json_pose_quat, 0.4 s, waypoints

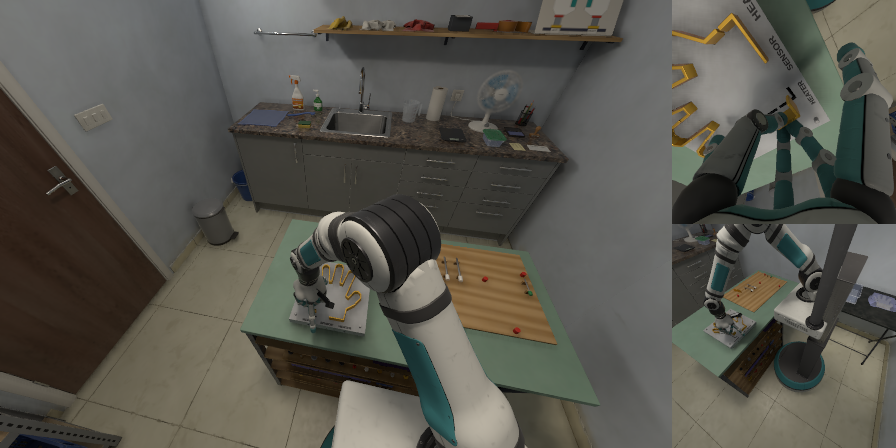R 418 370 920, 0 0 -100, -1 100 0, 1, tips 0 -7 146, 89 -29 145, 5 7 147, -6 8 148, -89 -29 145. Base. Head 11 44. Camera 22 206 1713, 70 14 -70, 20 -98 0
{"arm": {"position": [0.418, 0.370, 0.920], "rotation": [0.002, 0.005, -1.000, -0.001], "gripper": 0.001, "thumb": [0.000, -0.007, 0.146], "index": [0.089, -0.029, 0.145], "middle": [0.005, 0.007, 0.147], "ring": [-0.006, 0.008, 0.148], "little": [-0.089, -0.029, 0.145]}, "base": [0.000, 0.000, 0.000], "head": [0.198, 0.771]}

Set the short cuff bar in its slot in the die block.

{"arm": {"position": [0.419, 0.370, 0.914], "rotation": [0.013, 0.005, -0.999, -0.030], "gripper": 0.009, "thumb": [-0.002, 0.012, 0.133], "index": [0.090, -0.029, 0.145], "middle": [-0.011, -0.013, 0.129], "ring": [0.006, -0.005, 0.136], "little": [-0.089, -0.029, 0.146]}}
